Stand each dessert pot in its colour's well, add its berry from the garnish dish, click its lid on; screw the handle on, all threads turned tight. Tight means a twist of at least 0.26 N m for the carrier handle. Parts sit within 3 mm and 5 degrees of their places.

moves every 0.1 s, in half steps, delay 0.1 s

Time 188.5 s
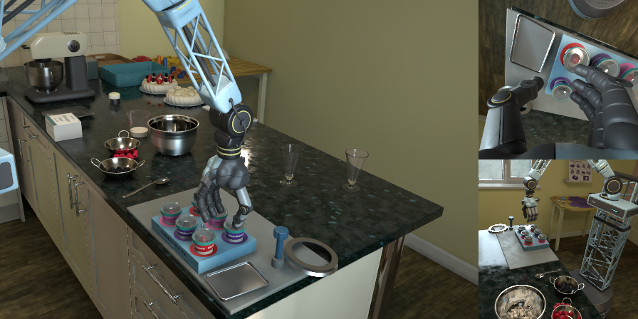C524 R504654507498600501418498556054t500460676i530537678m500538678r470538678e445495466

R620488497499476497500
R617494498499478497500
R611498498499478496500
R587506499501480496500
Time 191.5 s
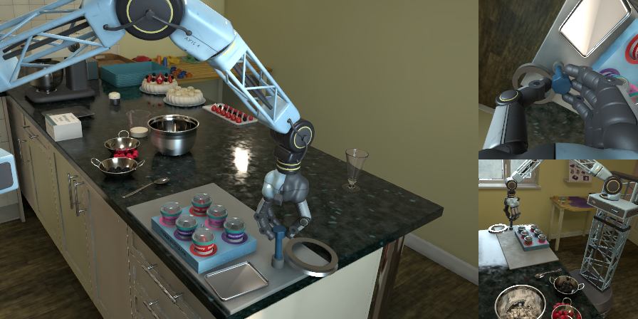C524 R537662505500600500406500535033t500477673i530517675m500533679r470518675e459517463

R490434503500494500500t500512496i500497500m500478495r500497500
R480416510500488500500t500510497i500501500m500482496r500500501
R456416523500478500500t500506499i500503501m500484497r500503501
R431430533500470500500t500503500i500505502m500485497r500504502
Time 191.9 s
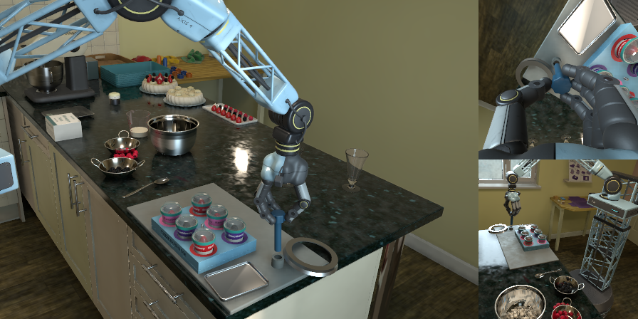C524 R532647507500600501404500527034t500476674i530516675m500533679r470516676e453506461

R415446543500466500500t500502500i500505502m500487497r500505501
R410456545499466502500t500501500i500505501m500489497r500505501
R408466546499464502500t500501500i500504501m500490498r500504501
R407472548499464502500t500501500i500503501m500491498r500503501
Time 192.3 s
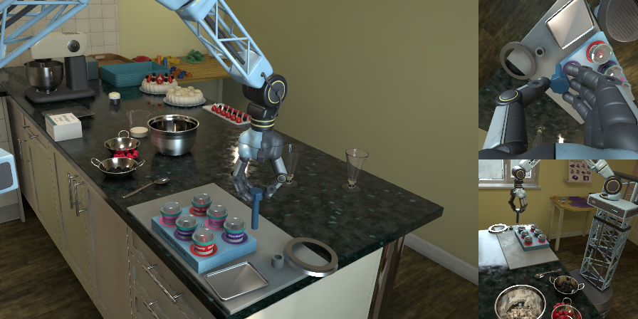C524 R515637516501600501400501503035t500472676i530521677m500531679r470521677e444494462

R403480549499464502500m500490498
R403488549499464502500t500504499
R405498548501464503500m500492498
R408510544501464503500
